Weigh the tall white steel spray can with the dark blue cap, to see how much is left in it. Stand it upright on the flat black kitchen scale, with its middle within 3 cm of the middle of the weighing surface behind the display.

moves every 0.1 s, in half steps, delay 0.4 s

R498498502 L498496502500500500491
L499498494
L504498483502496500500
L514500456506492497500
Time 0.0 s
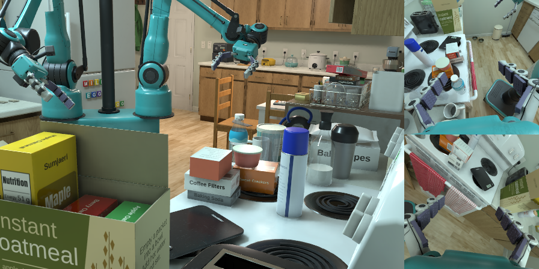C515 R404553521573560467485466407116e364458626 L523536603452551429413486548116e460458656

L523502427510484495500
L532504400516478494500
L538506382519472494500
L543504371521468492500
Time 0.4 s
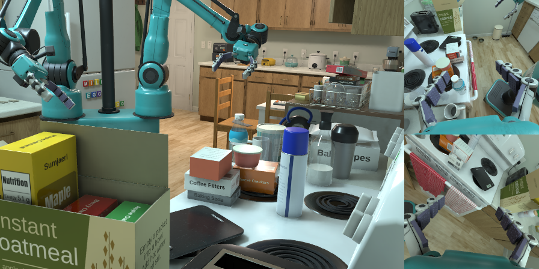C515 R404553521572560467485466407116e364458626 L524536600453552429413486547107e460458656

L546504365523464490500
L546504363523462490500
L546504363525460489500
L546504363525458489500
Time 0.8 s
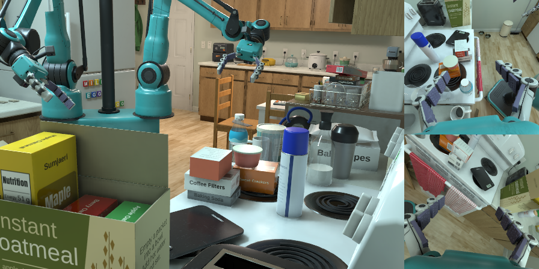C515 R404553521572560467485466407116e364458626 L529538583463560429407484534107e460458654

L546506363525458487500
L546508365525458487500
L546510365525460487500
L546512365523462490500
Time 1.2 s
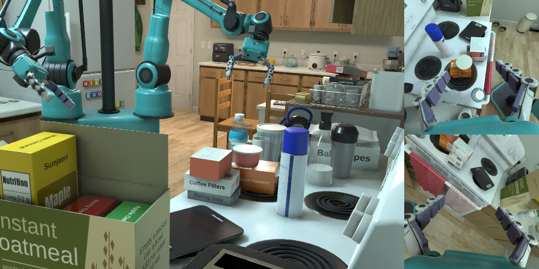C515 R404553521572560467485466407116e364458626 L537539561480572433402485513107e462458651

L546516365523462490500
L544524365521464490500
R498496502 L545532367521466490500
L542542375517472490500
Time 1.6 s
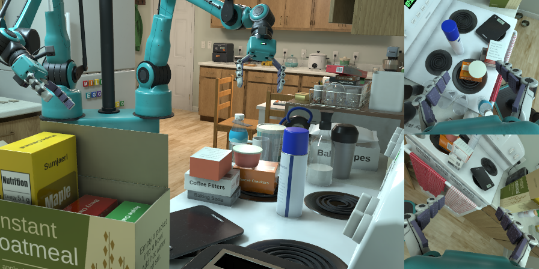C515 R404553521572560467485466407116e364458626 L545542540498582442401490490107e468460642

L539550385511480493500
L529552411508488495500
L520546440
L511532469
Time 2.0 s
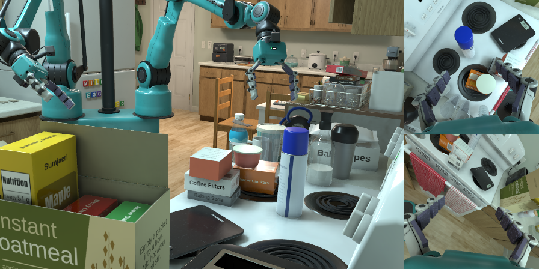C515 R404553521572560467485466407116e364458627 L552547518511588454404497471107e477467627

hold
L500504496
L498498500
hold
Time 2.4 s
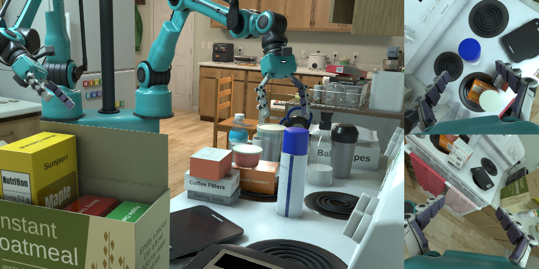C515 R404553521572560467485466407116e364458627 L556555506515589458406500466107e482474616

hold
hold
hold
L498494504
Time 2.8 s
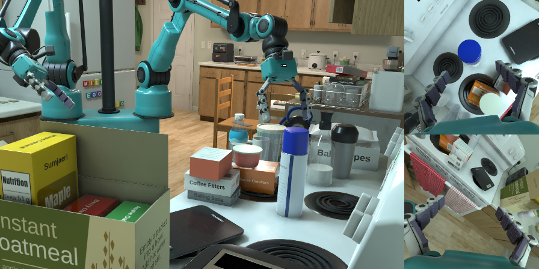C515 R404553521572560467485466407116e364458627 L556556506515589458406500466107e483475615

L498492504
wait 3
L500506498
L501518492
L504542479498498500500
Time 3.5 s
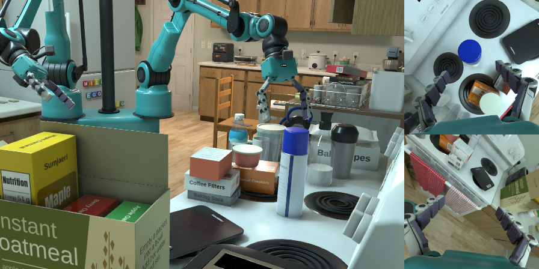C515 R404553521572560467485466407116e364458627 L556555506515589457406500466107e483474615

L509564469
L512586459
L513596454
L514594456
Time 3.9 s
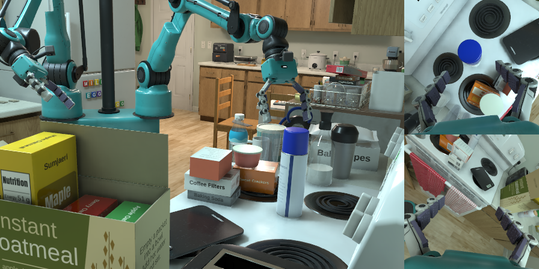C515 R404553521572560467485466407116e364458627 L556558505515589457406500466107e484476614

L512582461
L507562471
L504544479
L501524490
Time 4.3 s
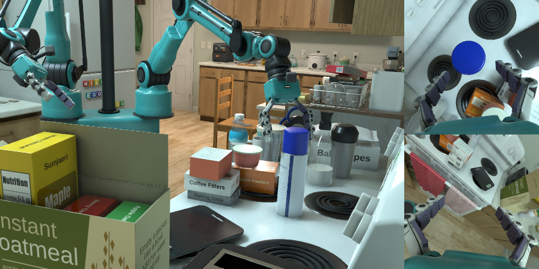C515 R404553521572560467485466407116e364458627 L559573498515589457406500465107e488484606

hold
hold
L498496502500500500460
L498496502500500500460
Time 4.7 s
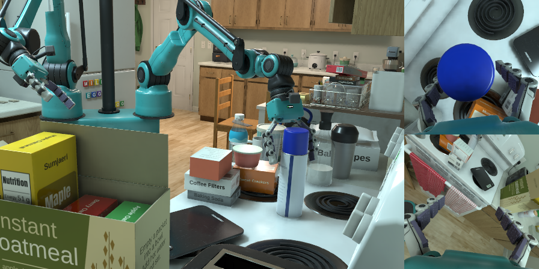C515 R404553521572560467485466407116e364458627 L560582493515589457406500465107e491490602

L498496502500500500460
hold
L498496502500500498460
L498496502500500498460
L498496502500500500460
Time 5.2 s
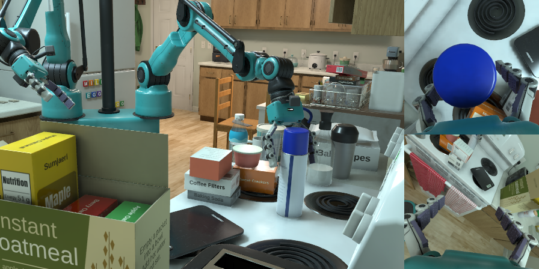C515 R404553521572560467485466407116e364458627 L560582493515589457406500465101e491490601

L498496500500500500460
L498496500500500500490
L498496500500500500490
L498494502500500500490
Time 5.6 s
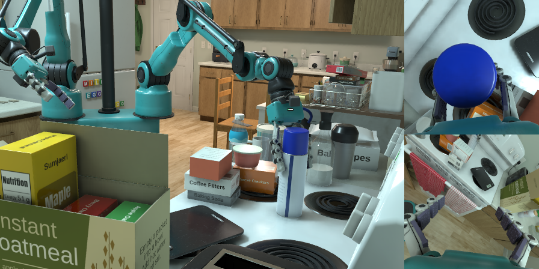C515 R404553521572560467485466407116e364458627 L560582493516589457406500465066e491490601

L498488502
L498476502
L496456500
L494436501
L488422499
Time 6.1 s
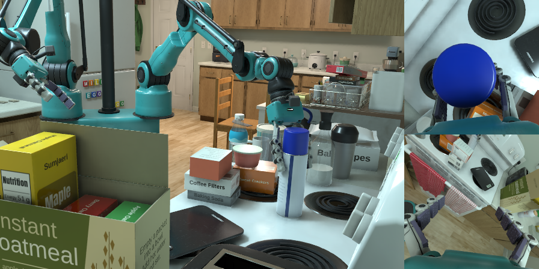C515 R404553521572560467485466407116e364458627 L560582493516589457406500465065e491490601

L483420496
L483432496
L485450495
L490468499
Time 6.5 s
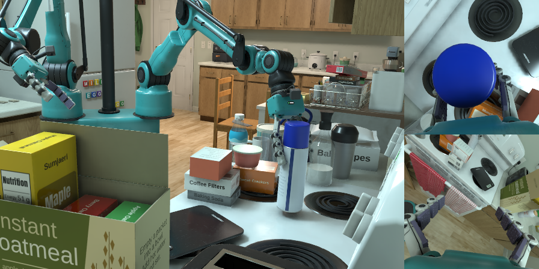C515 R404553521572560467485466407116e364458627 L560575493516589457406500465065e490488603

L494482501
hold
hold
hold
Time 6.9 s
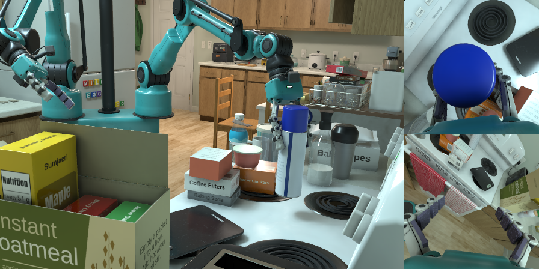C515 R404553521572560467485466407116e364458627 L558567492516589457406500465065e488485604

hold
L488492497
L477492492500502500500
L454488479500506500500
L432488467500510500500
L407486453498516502500
L388486445498522502500
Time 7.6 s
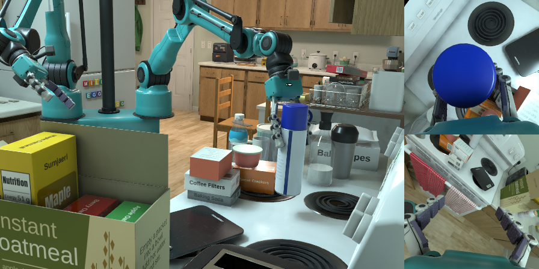C515 R404553521572560467485466407116e364458627 L557566491516589457406500465065e487485604

L375486438498526502500
L369488435500526502500
L367492435500528502500
L367496433500528504500
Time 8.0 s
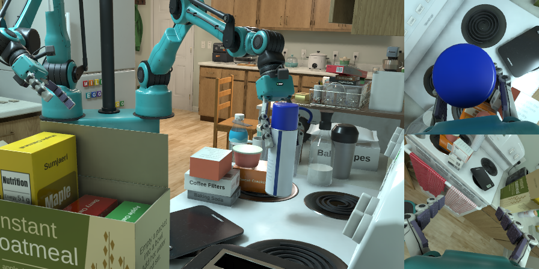C515 R404553521572560467485466407116e364458627 L547565486513589456404500471065e483484602

L367502435498526504500
L369510437498524504500
L379524442498520502500
L394538448500514502500
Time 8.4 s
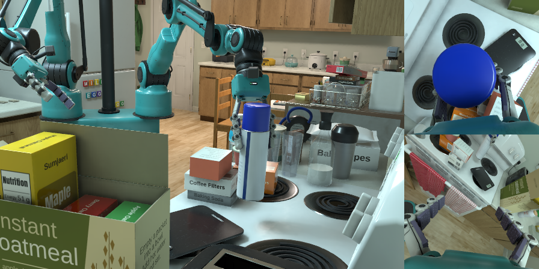C515 R404553521572560467485466407116e364458627 L527564475506589455401499485065e478485598

L424546464500508500500
L454548481
L479540494
L492528501
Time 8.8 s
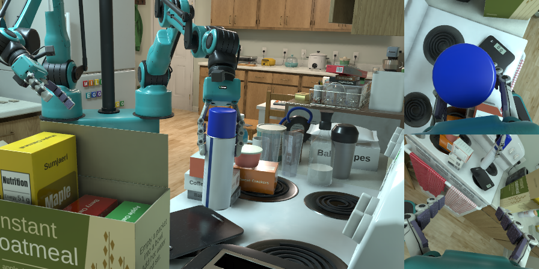C515 R404553521572560467485466407116e364458627 L507567465498589455400497498065e472489592

L498514502
hold
hold
hold
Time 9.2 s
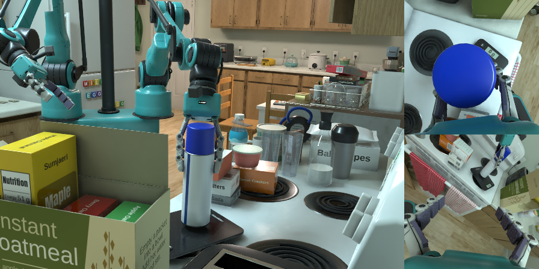C515 R404553521572560467485466407116e364458627 L499576461497589455400497500065e471492589

hold
L500502502500500502540
L500502502500500502540
L500502502500500502540
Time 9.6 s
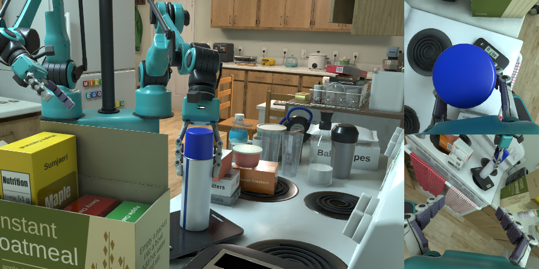C515 R404553521573560467485466407116e364458627 L499577461498589455400497500066e471493589

L500500500500500500539
hold
hold
L499490506
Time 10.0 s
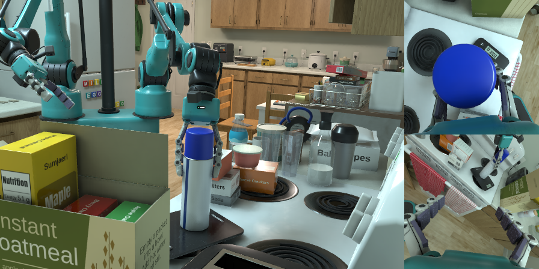C515 R404553521573560467485466407116e364458627 L499577461497589455400497500075e471493589

L501482510
L502464518
L501440532
L500416544
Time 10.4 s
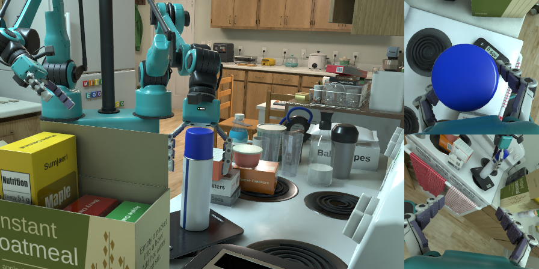C515 R404553521573560467485466407116e364458627 L499577461497589455400497500107e471493589

L502396554
L502386562
L503384570
L504392574
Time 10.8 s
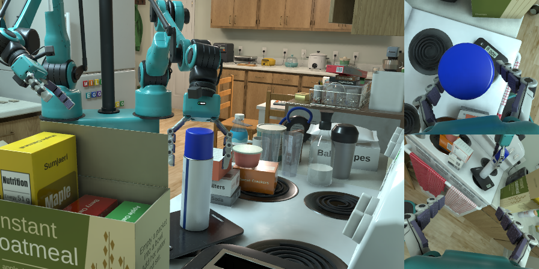C515 R404553521573560467485466407116e364458627 L499572464497589455400497500107e470488593

L504402574
L503422566
L501442550
L501464532
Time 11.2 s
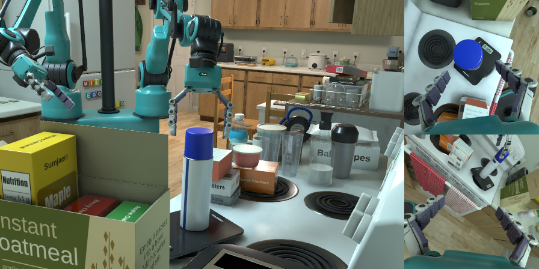C515 R404553521573560467485466407116e364458627 L499555473497589455400497500107e468477604

L502480518
hold
L500494504
hold
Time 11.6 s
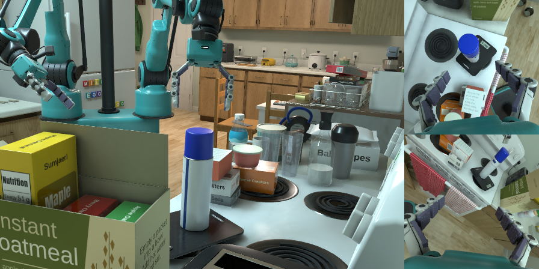C515 R404553521573560467485466407116e364458627 L500543483497589455400497500107e466471613

hold
hold
hold
hold
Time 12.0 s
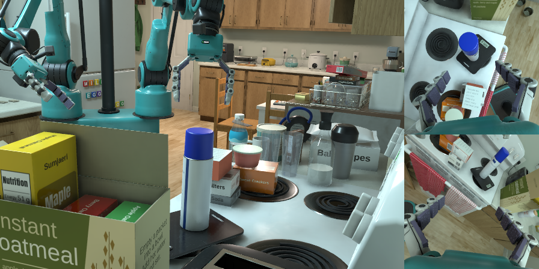C515 R404553521573560467485466407116e364458627 L500541484497589455400497500107e466470613

hold
hold
hold
hold
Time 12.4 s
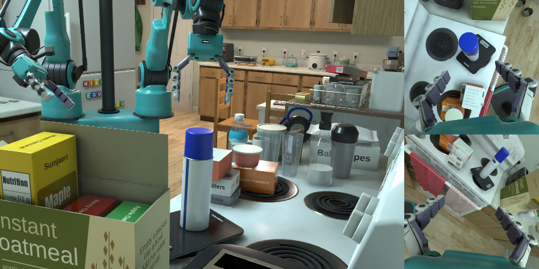C515 R404553521573560467485466407116e364458627 L500541484497589455400497500107e466470613

hold
hold
hold
hold
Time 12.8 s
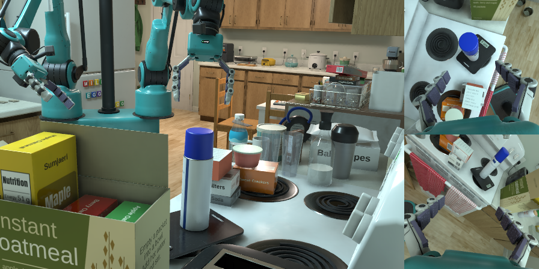C515 R404553521573560467485466407116e364458627 L500541484497589455400497500107e466470613

done
